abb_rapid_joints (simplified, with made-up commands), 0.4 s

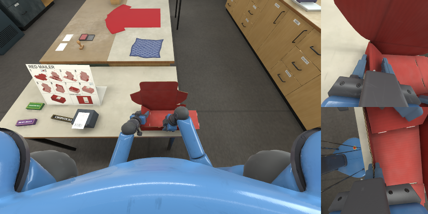R joints -22 -7 119 19 -104 -64, 357 -28 850, -1 34 -94, 100 3 0, 7. L joints -12 -20 118 5 -47 5, 467 116 853, 74 -23 -63, -17 -97 15, 45. Torso joints 674. Base. Head 0 60. Camera 95 1 1583, 50 0 -87, 0 -100 0
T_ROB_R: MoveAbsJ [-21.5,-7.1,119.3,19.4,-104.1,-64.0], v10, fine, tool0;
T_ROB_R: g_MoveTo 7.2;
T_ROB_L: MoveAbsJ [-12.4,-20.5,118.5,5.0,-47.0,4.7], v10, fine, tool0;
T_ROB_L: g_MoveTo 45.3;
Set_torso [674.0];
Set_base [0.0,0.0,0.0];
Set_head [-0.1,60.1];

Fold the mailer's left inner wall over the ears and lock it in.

T_ROB_R: MoveAbsJ [-21.9,-6.7,118.1,19.4,-103.6,-64.5], v20, fine, tool0;
T_ROB_R: g_MoveTo 0.5;
T_ROB_L: MoveAbsJ [-19.3,-14.7,117.8,-8.1,-66.6,18.4], v150, fine, tool0;
T_ROB_L: g_MoveTo 50.4;
Set_base [-0.1,-0.1,0.0];
